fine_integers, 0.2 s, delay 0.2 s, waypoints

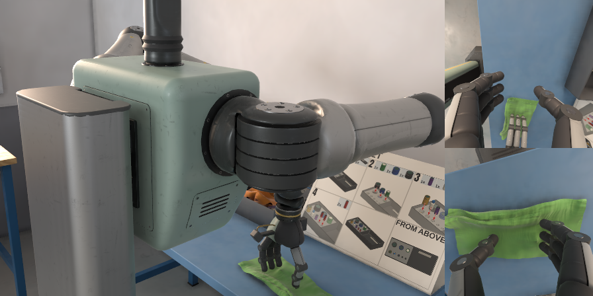R 386 -20 29, -1 0 -100, 19 98 0, 72, tips 0 -45 145, 23 44 147, 0 44 147, -23 44 147. L 394 226 136, -1 0 -100, 100 -4 -1, 52, tips 0 36 145, 23 -34 147, 0 -34 147, -23 -34 147. Base. Camera -395 -619 647, 66 69 -30, 73 -68 2
38645,-2002,2923,-2929,-31218,-35,7162,0,-4541,14510,2303,4358,14663,0,4391,14693,-2303,4356,14675,39370,22646,13624,-22657,-21708,58,5182,0,3567,14533,2303,-3381,14679,0,-3386,14661,-2303,-3405,14673,0,0,0

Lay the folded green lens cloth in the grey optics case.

38647,-1920,2053,-2912,-31227,-64,7208,0,-4515,14509,2303,4365,14658,0,4428,14694,-2303,4363,14669,39364,22566,13628,-22657,-21707,53,5217,0,3607,14537,2303,-3409,14680,0,-3414,14662,-2303,-3349,14673,-7,-15,-2
